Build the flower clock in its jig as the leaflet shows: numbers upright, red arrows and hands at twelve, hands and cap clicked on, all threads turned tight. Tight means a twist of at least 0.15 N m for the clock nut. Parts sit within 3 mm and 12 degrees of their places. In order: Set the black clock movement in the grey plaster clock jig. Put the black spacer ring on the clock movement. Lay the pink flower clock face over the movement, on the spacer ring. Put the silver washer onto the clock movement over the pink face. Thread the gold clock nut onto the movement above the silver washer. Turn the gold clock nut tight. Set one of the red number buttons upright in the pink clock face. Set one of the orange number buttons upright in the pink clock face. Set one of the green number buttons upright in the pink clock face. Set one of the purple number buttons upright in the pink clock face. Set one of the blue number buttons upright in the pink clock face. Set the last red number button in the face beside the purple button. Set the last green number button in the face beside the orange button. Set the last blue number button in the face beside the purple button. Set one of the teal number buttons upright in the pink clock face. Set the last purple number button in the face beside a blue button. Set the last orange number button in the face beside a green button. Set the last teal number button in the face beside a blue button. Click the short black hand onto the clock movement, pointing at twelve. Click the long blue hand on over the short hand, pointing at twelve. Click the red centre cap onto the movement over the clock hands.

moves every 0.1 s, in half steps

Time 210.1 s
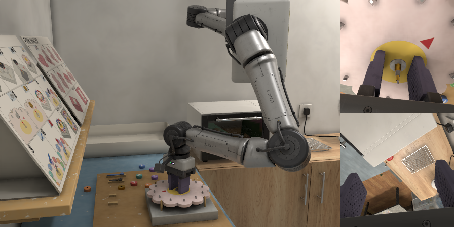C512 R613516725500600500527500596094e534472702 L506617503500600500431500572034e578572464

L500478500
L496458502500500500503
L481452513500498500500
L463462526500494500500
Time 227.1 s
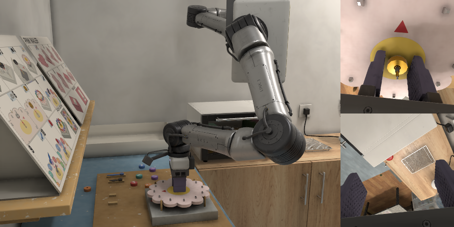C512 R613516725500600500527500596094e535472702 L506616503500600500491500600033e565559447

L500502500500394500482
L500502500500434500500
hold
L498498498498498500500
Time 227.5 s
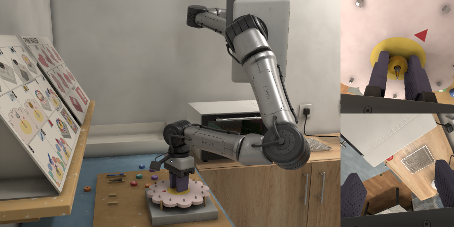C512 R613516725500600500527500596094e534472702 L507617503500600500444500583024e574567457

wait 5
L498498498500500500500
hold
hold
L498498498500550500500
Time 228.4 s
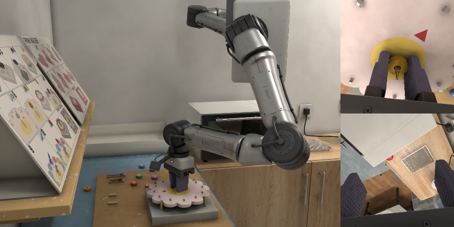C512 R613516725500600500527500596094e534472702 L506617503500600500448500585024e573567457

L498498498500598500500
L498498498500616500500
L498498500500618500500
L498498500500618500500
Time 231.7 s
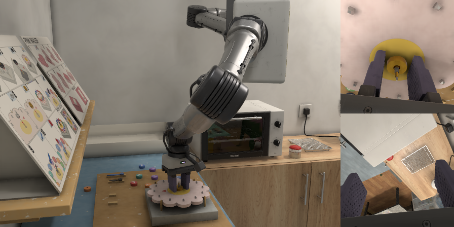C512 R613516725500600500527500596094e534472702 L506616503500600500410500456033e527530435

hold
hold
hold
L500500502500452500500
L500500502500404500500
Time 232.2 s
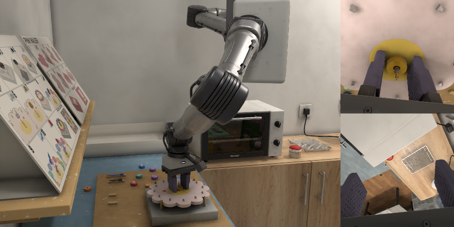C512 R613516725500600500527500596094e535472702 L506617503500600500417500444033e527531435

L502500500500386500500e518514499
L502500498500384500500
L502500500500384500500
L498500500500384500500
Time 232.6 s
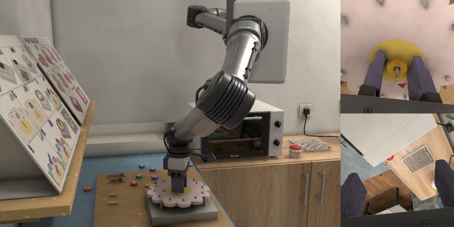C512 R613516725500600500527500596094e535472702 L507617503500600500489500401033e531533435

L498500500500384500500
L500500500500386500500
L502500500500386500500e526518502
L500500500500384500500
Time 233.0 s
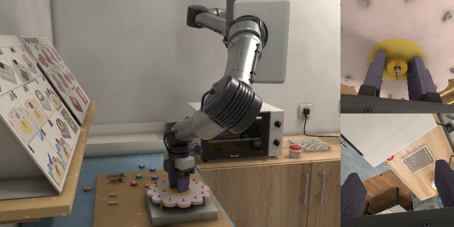C512 R613516725500600500527500596094e535472702 L506617503500600500569500428033e535536435

L500500500500384500500
L500500500500384500500
L500500500500384500500
L500500500500384500500e541534510
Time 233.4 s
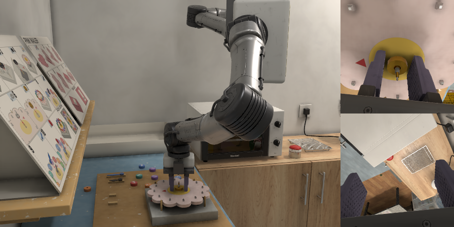C512 R613516725500600500527500596094e534471702 L506617503500600500600500507033e542540436

L500500502500386500500
L502500502500386500500
L500500500500384500500
L500500500500384500500e564552532
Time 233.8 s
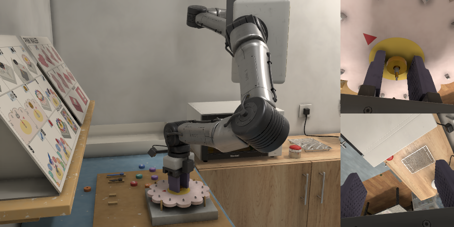C512 R613516725500600500527500596094e535472702 L506616503500600500559500581033e553549439

L500502500500386500500
L500502500500386500500
L500500500498386500500
L500500500500394500481
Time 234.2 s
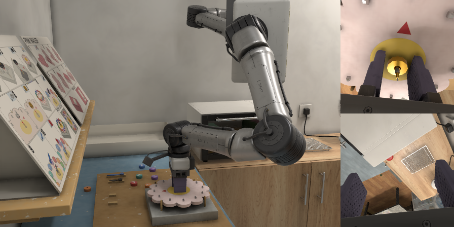C512 R613516725500600500527500596094e535472702 L507617503500600500477500597033e568562449

L500500500500432500500
hold
hold
hold
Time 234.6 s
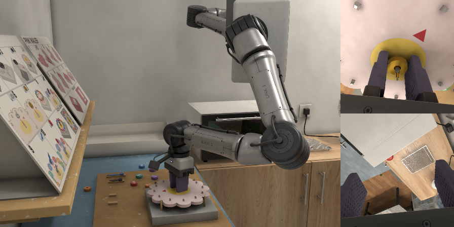C512 R613516725500600500527500596094e535472702 L506617503500600500449500586026e572566455

L500500502500500500500
hold
hold
hold
hold
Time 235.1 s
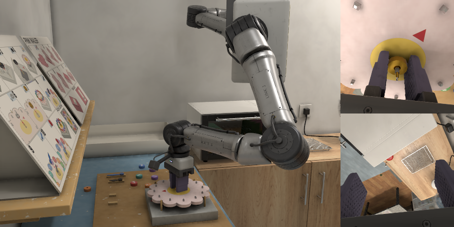C512 R613516725500600500527500596094e534472702 L506617503500600500449500586025e572567455

L500500502500546500500
L500500502500592500500
L500500500500608500500
L500500500500608500500
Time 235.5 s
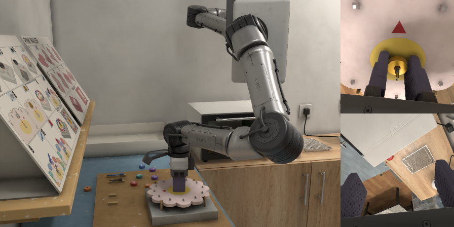C512 R613516725500600500527500596094e534472702 L506617503500600500510500599025e563558446

L500500500500608500500
L500500500500608498500
L500500500500608498500
L500500500500608500500
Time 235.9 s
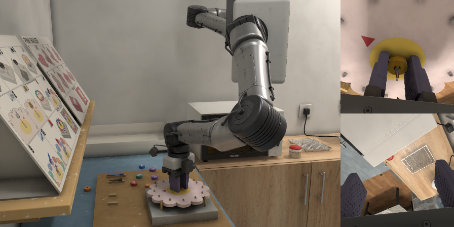C512 R613516725500600500527500596094e534472702 L506617503500600500580500560025e549547438

L500500502500608500500
L500500502500608500500
L500500502500608500500
L500500500500608500500e474480496
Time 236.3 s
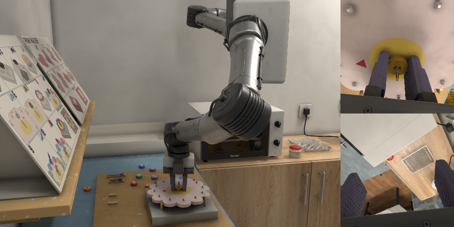C512 R613516725500600500527500596094e534472702 L506617503500600500599500483025e540539436

L500500500500608500500
L500500500500608500500
L500500500500610500500
L502500500500610500500
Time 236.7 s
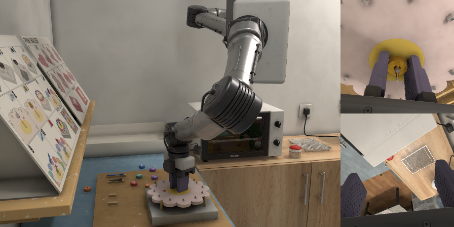C512 R613516725500600500527500596094e534472702 L506617503500600500555500416025e534536435

L502500500500608500500
L502500500500608500500
L502500500500608500500
L500500500500602500500
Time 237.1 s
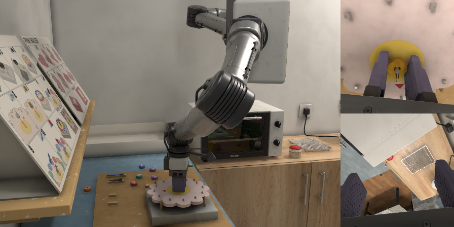C512 R613516725500600500527500596094e534472702 L507617503500600500478500403025e531533435

L498500500500564500500
hold
L500500500500506500500
hold
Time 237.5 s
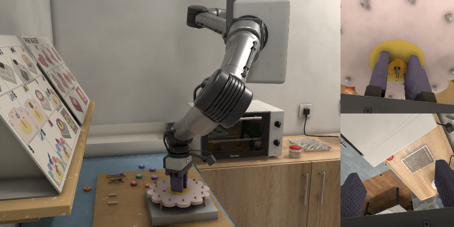C512 R613516725500600500527500596094e534472702 L507617503500600500460500408024e529532435

hold
L500500500500496500500
L500500500500492500500
hold
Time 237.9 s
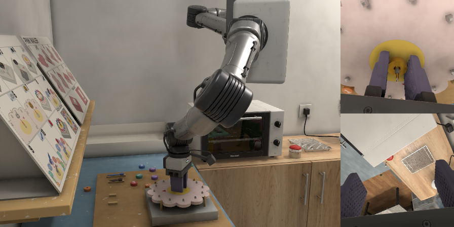C512 R613516725500600500527500596094e535472702 L507617503500600500463500407024e529532435

hold
L500500500500496500500
L500500500500494500500
hold
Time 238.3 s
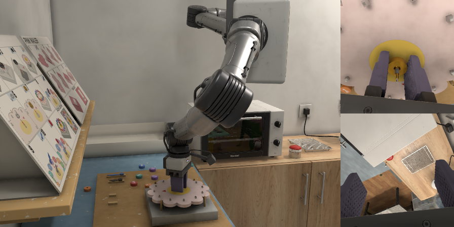C512 R613516725500600500527500596094e535472702 L507617503500600500465500406024e530532435

hold
L500500500500500500512
hold
hold
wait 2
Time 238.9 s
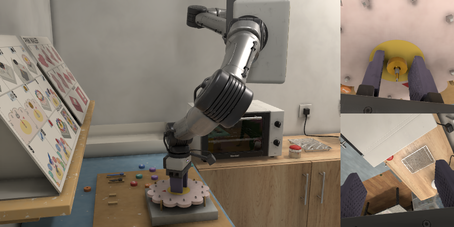C512 R613516725500600500527500596094e535472702 L507617503500600500465500406036e530532435

hold
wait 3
Le488492503
Le478486503
L498500500e476484503
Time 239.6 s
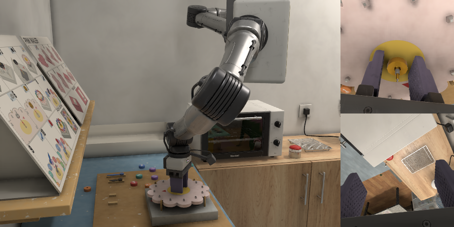C512 R613516725500600500527500596094e535472702 L507617503500600500465500406036e527530435

Le478486503
Le480486503
Le480486503
Le480486503
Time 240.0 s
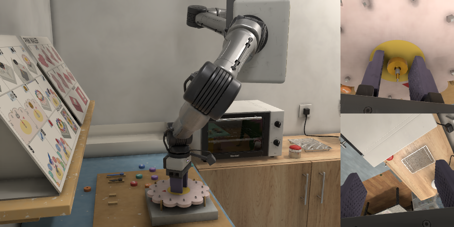C512 R613516725500600500527500596094e534472702 L507617503500600500465500406036e523527436

Le480488505
Le480488505
Le482488505
L500482500
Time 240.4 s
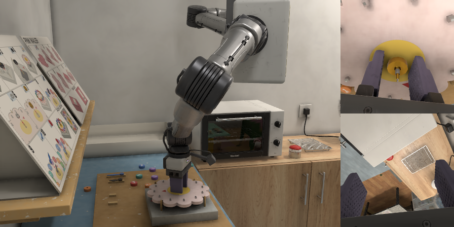C512 R613516725500600500527500596094e534472702 L507617503500600500465500406036e519525437

L500460502500496500500
L501456512500476500500
L500464530500450500500
L499480546500428500500
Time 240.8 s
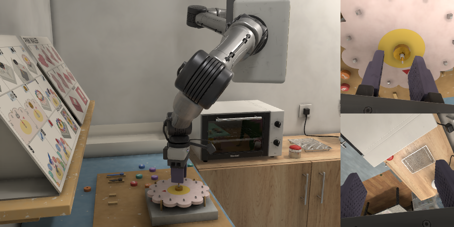C512 R613516725500600500527500596094e534472702 L507609506500600500483500401036e519522436

L499496554500416500500
L501506556500412500500e474548532
L501510554500410500500
L497512554500408500500
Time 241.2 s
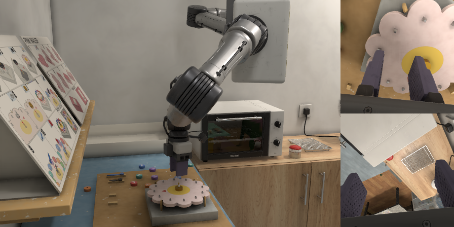C512 R613516725500600500527500596094e534471702 L506609518499600500547500412036e514532443

L499514554500408500500
L501514556500410500500
L499512556500410500500
L499512554500410500500
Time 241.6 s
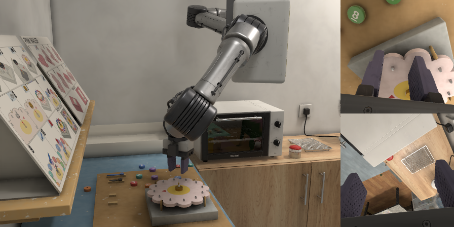C512 R613516725500600500527500596094e534472702 L506612530500600500592500461036e512546451

L499512554500410500500
L499514554500408500500
L499514554500410500500
L501512554500410500500
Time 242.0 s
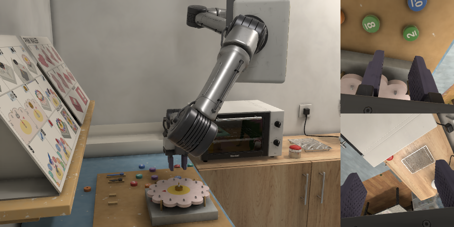C512 R613516725500600500527500596094e534471702 L506615542500600500596500528036e515559462

L501512554500410502500
L499514554500410502500
L499512556500410500500
L499512556500410500500e532552560
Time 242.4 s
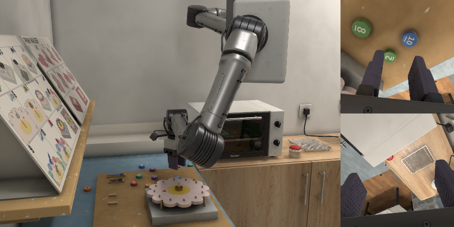C512 R613516725500600500527500596094e534471702 L506617554500600500557500582036e521572474

L499514554500410502500
L499512554500410502500
L501512554500410500500
L499512554500408500500
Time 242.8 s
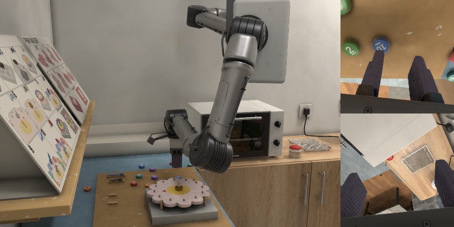C512 R613516725500600500527500596094e534472702 L506620566500600500491500600036e531583489

L499512554500410502500
L499514556500410502500e551530577
L499514556500410500500
L499512554500410500500
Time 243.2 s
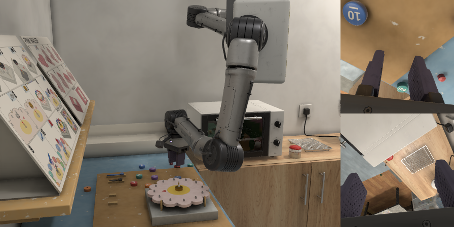C512 R613516725500600500527500596094e534472702 L506623578501600500430501572036e542590507

L501512554500410502500
L501512554500410502500
L499512554500412502500
L499510546500424502500
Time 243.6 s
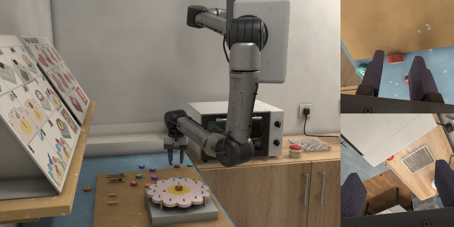C512 R613516725500600500527500596094e534472702 L506626590500600500401500511036e555591526

L500508536500442500500
L499504520500466500500
L498500508500488502500
L498500500
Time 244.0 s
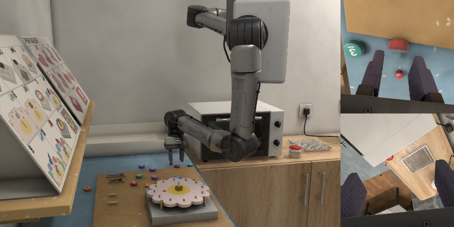C512 R613516725500600500527500596094e534472702 L506627595500600500401500483036e560590535

hold
L500500500500500500500
L500510500500498500500
L502524500500496500500
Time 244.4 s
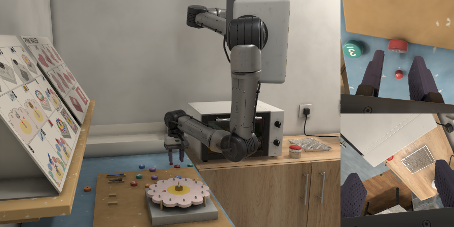C512 R613516725500600500527500596094e534472702 L505628595500600500402500482036e560590535

L502530500500496500500
L502528500
L500520500
hold
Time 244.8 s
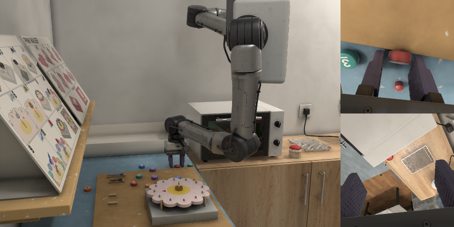C512 R613516725500600500527500596094e534472702 L506634595500600500402500480036e561590535

hold
L500498500500500500480
hold
L500500500
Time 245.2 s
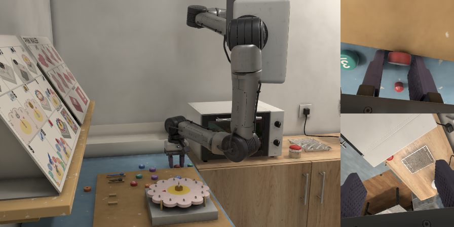C512 R613516725500600500527500596094e534472702 L506634595500600500402500480030e561590535

hold
hold
hold
L502478496504500502500
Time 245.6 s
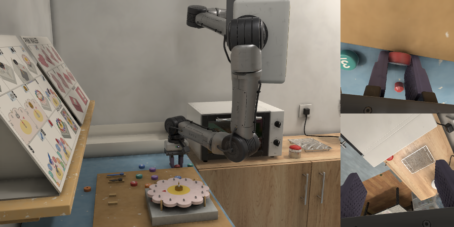C512 R613516725500600500527500596094e534472702 L506633595500600500402500480025e561590535

L503460488512500503500e513504477
L508468469528500504500e533506448
L511486453543500508500e554504421
L515492445549500509500e563498406
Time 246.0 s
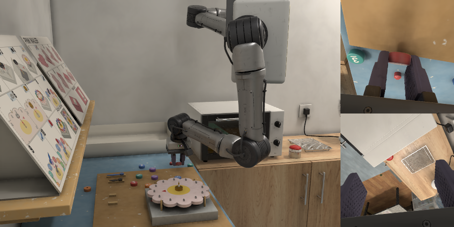C512 R613516725500600500527500596094e534472702 L508627588495597524402500480025e568591524

L515492445549500509500e560490402
L513490447549500509500e558484402
L513492447549500509500e553480405
L512498457539498508500e538480424
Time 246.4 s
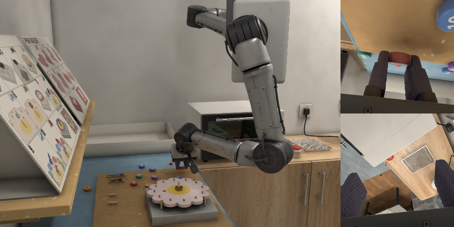C512 R613516725500600500527500596094e534472702 L511625576489582556402500480025e580588503

L508506471526498506500
L503518488514500503500
L500526496504500500511
L500518500
